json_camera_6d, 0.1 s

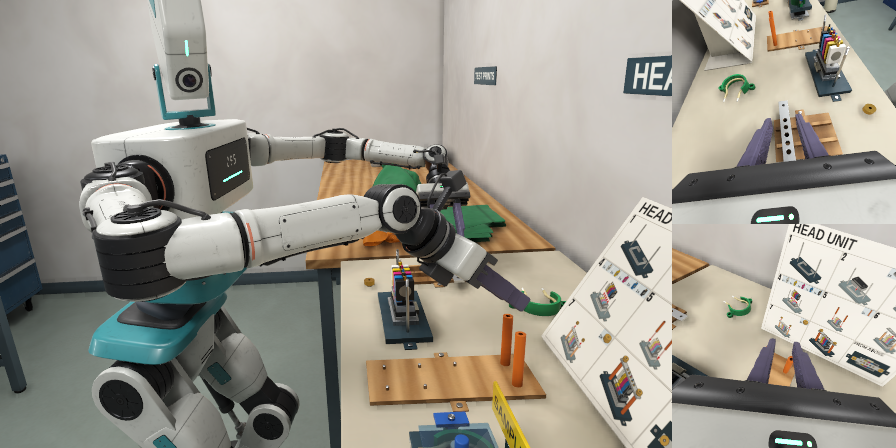R 266 109 714, 76 50 42, 33 25 -91, 32. L 282 47 1145, 3 87 -49, -100 5 2, 44. Base. Camera 489, -6 -95 -30
{"right": {"position": [0.266, 0.109, 0.714], "rotation": [0.562, -0.827, -0.025, 0.333, 0.253, -0.908], "gripper": 0.032}, "left": {"position": [0.282, 0.047, 1.145], "rotation": [-0.046, -0.490, -0.871, -0.998, 0.053, 0.023], "gripper": 0.044}, "base": [0.000, 0.000, 0.000]}

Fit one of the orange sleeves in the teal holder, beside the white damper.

{"right": {"position": [0.278, 0.120, 0.701], "rotation": [0.571, -0.813, -0.113, 0.214, 0.280, -0.936], "gripper": 0.032}, "left": {"position": [0.282, 0.048, 1.145], "rotation": [-0.046, -0.490, -0.870, -0.998, 0.054, 0.022], "gripper": 0.044}, "base": [0.000, 0.000, 0.000]}
